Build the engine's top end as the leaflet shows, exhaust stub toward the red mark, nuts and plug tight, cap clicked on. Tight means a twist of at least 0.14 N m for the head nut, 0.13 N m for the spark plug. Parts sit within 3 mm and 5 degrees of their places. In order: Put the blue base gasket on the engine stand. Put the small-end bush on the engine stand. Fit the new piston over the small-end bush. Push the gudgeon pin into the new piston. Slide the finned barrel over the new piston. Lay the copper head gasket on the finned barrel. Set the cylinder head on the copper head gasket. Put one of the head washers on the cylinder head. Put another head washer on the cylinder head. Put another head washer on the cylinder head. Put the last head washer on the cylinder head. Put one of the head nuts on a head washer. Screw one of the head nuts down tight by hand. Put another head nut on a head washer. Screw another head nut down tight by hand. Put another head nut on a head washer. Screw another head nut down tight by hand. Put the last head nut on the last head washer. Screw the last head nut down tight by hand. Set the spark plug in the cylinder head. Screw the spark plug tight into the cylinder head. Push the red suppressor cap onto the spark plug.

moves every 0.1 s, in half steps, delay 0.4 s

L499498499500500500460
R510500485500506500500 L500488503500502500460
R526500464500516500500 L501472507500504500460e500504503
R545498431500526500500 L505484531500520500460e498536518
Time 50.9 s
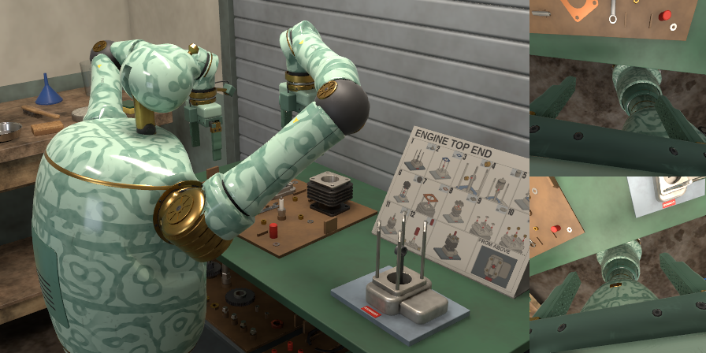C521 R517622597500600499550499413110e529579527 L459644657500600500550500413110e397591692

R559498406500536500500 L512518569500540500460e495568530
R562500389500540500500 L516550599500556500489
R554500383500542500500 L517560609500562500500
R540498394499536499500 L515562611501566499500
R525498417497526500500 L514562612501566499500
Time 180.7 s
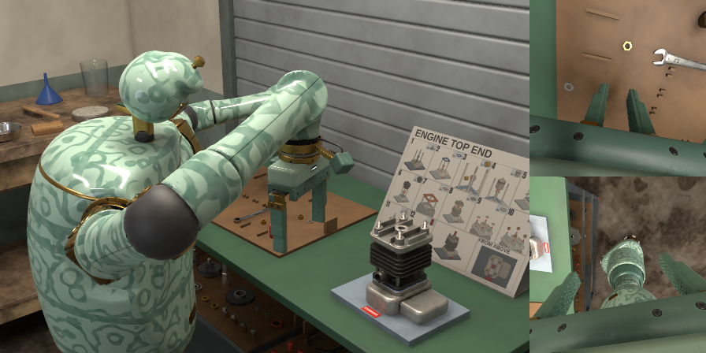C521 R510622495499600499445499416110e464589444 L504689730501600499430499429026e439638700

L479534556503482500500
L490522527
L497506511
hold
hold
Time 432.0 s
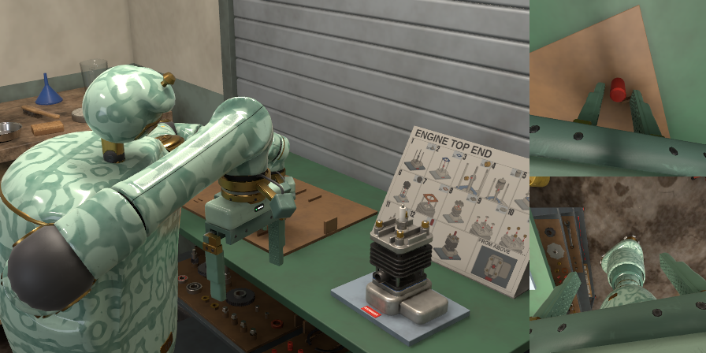C521 R490622462499600499434499425110e438589417 L499698653500600501401500488036e431640673

L499498499500500500477
hold
hold
L499500501
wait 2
L501476499
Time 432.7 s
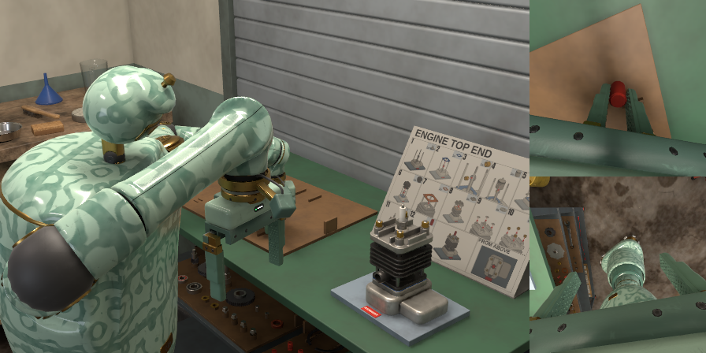C521 R490622462499600499434499425110e438589417 L500699653500600500401500488018e431641673

L507450493500502500500
L529434475500508500500
L554432456499514501500e578472511
L574432439499520501500e607474507
L583434433500522500500
L584434429500522500500
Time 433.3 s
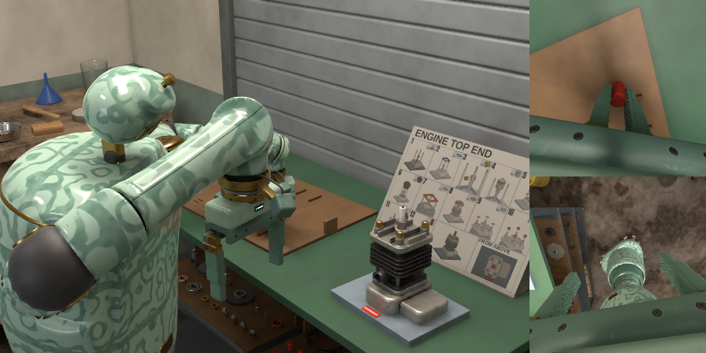C521 R490622462499600499434499425110e438589417 L502691651501600501401501490018e434637674

L582434426499522499500
L579432426499524499500
L577430425499524499500
L575430422500524500500
L573430420501524499500
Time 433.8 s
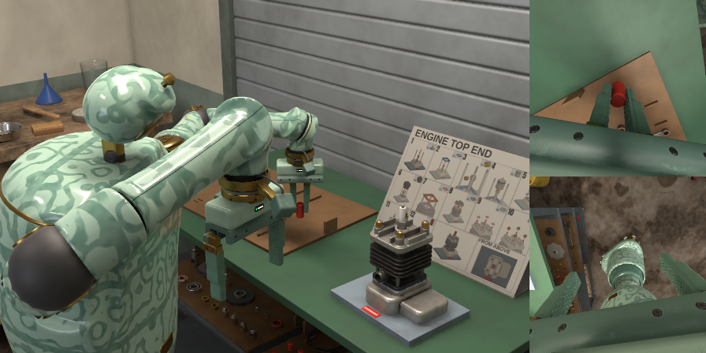C521 R490622462499600499434499425110e438589417 L521676637499600500400499507018e463629673

Re500500500 L568428418500524497500e589452436
L563426416499526499500
L556424415499526499500
L554426412499526499500
L552434407500526497500
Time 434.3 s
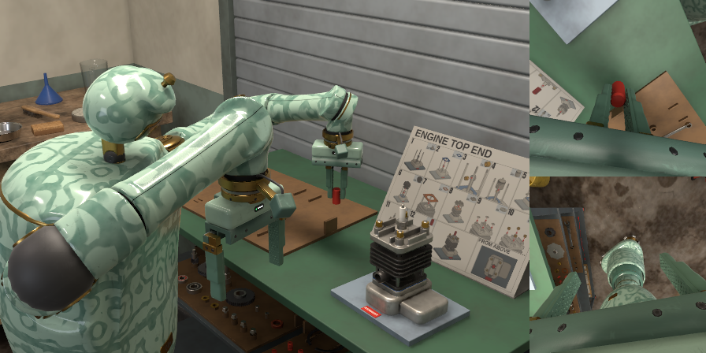C521 R490622462499600499434499425110e438589417 L543656615500600500405499530018e490619660

L551446403500528497500
L548466397500530497500
L544484396499530499500
L534500417499524499500
L523510441499516499500
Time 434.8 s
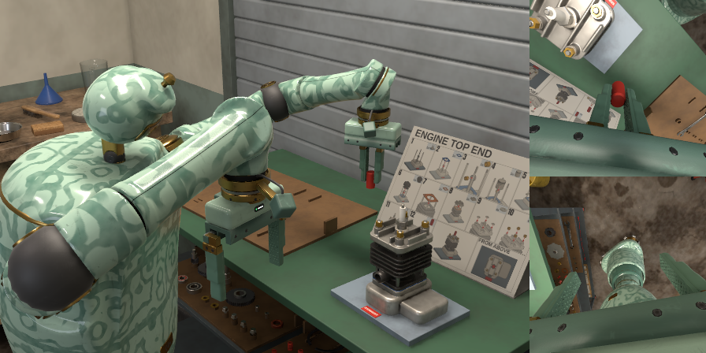C521 R490622462499600499434499425110e438589417 L556639594500600500413500550018e507606637

L510510470500508497500
L503504492
hold
hold
hold
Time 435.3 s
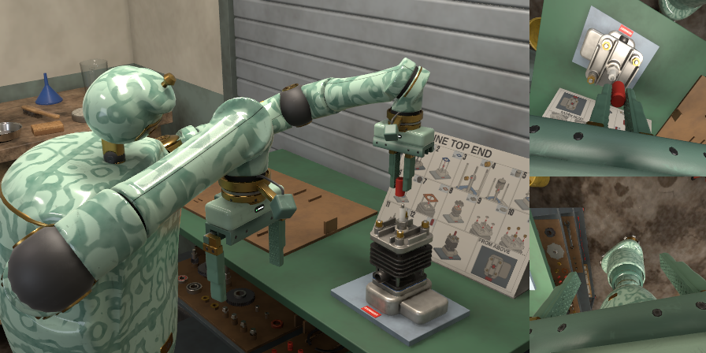C521 R490622462499600499434499425110e438589417 L566637573500600500426500567018e515605618

hold
L499502501
L500506503
L501510501
L500510500499500501500
L497510500
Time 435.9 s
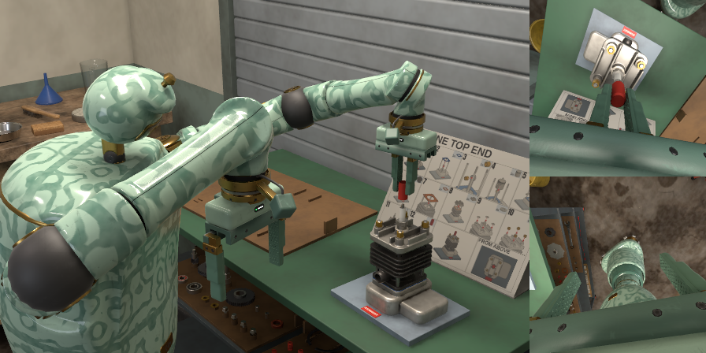C521 R490622462499600500434499425110e438589417 L566638572500600500426500567018e515606618

L499510501
L499512501
L500510500
L499510499
L499510499
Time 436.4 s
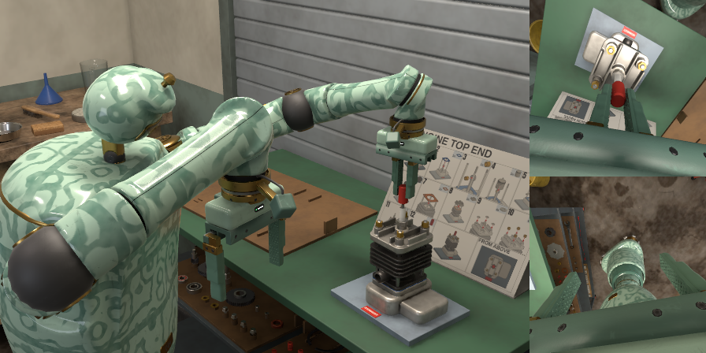C521 R490622462499600500434499425110e438589417 L566640573500600500426500567019e516608619

L499510501
L499510501
L499510501
L499512501
L499510501
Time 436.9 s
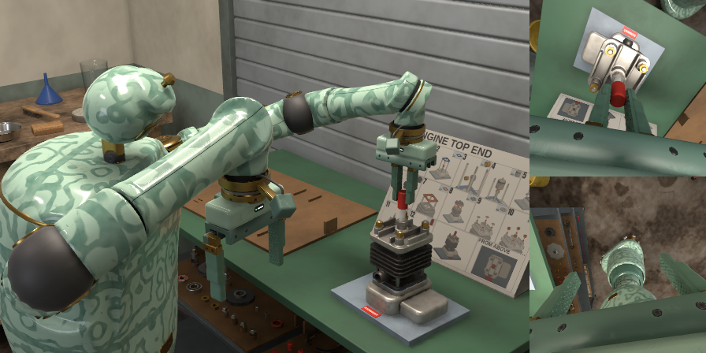C521 R490622462499600500434499425110e438589417 L566643572500600500426500567020e516609620

L499510501
L499510501
L499512501
L499512501
L499514501
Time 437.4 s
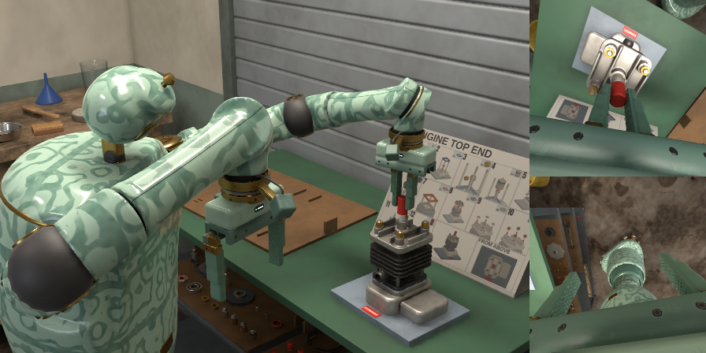C521 R490622462499600500434499425110e438589417 L566646573500600500426500567020e516611621

L499518501
L499522501
L499524501
L501500501
L499500501
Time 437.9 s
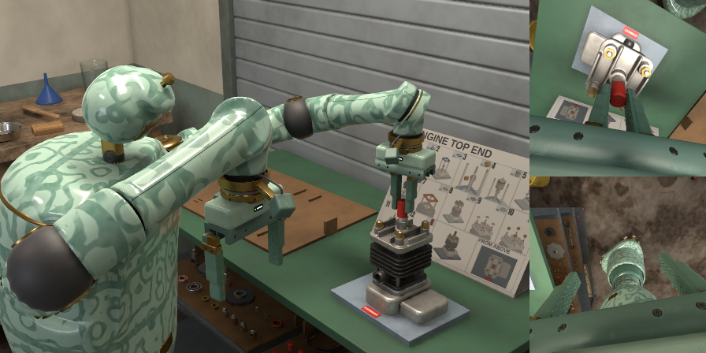C521 R490622462499600500434499425110e438589417 L566648572501600499426501567020e516612621

L499500501
hold
hold
hold
hold
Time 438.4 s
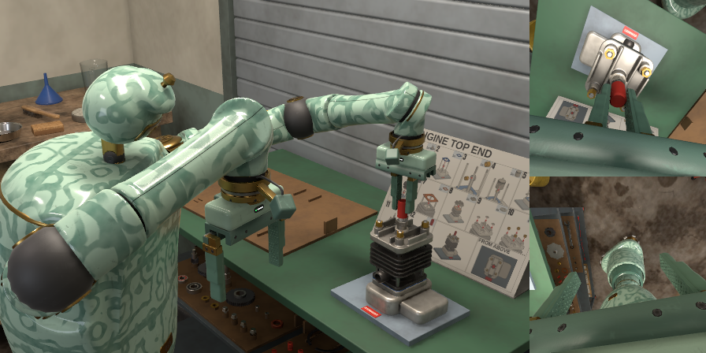C521 R490622462499600500434499425110e438589417 L566648572500600499426500567020e516612621

hold
hold
L499498501
hold
L499496501
hold
hold
L499498501501500501516
L499500501
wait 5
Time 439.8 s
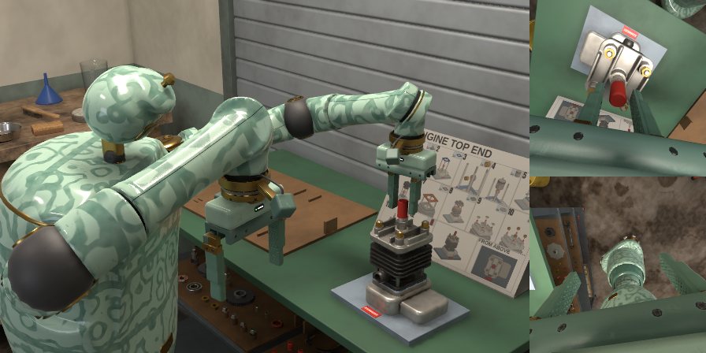C521 R490622462499600499434499425110e438589417 L566648573499600500426500567036e516612621

L499472501
L497444500
L487418501
L474408505
L457410511
L447428512501500499500e464434524
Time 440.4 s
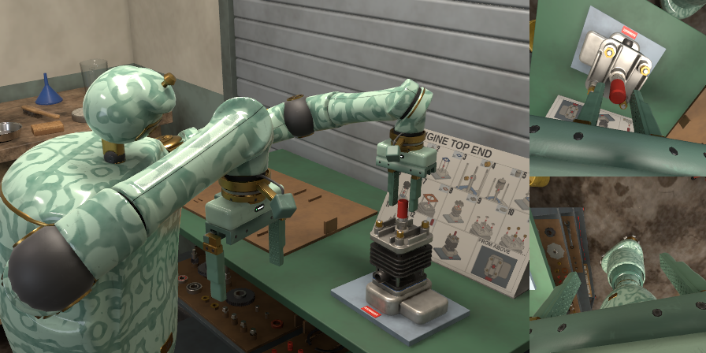C521 R490622462499600499434499425110e438589417 L566643573499600500426499567036e516609620

L462460509e467446521
L484486504e483472508
Le494490500
hold
hold
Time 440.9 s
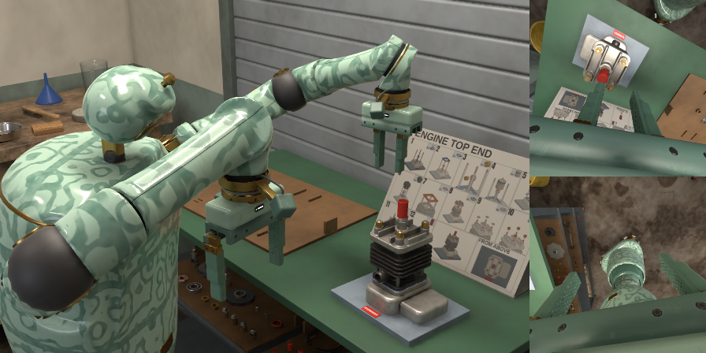C521 R490622462499600499434499425110e438589417 L557624574501600500426500567036e509593622

hold
L499498501
hold
hold
hold
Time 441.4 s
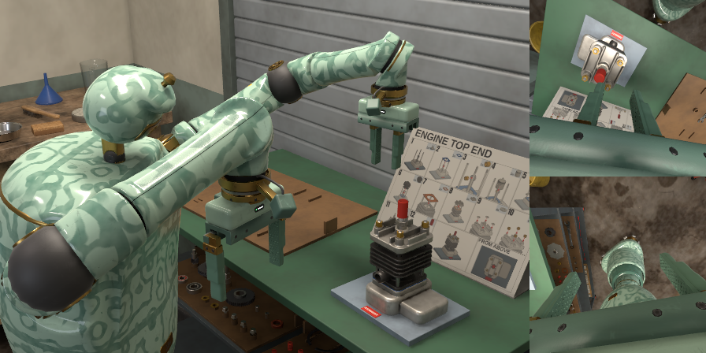C521 R490622462499600500434499425110e438589417 L557624574500600500426500567036e508592622

hold
hold
hold
hold
hold
hold
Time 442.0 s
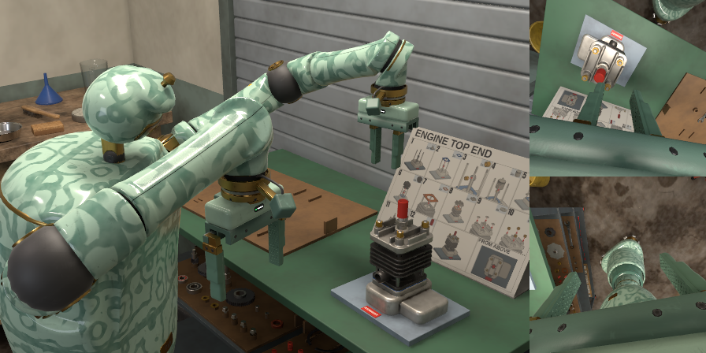C521 R490622462499600500434499425110e438589417 L557624575500600500426500567036e508592622

hold
hold
hold
hold
hold
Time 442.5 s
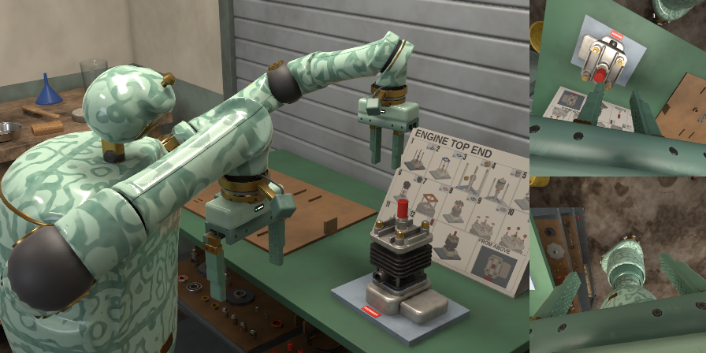C521 R490622462499600500434499425110e438589417 L557624575500600500426500567036e508592622

done
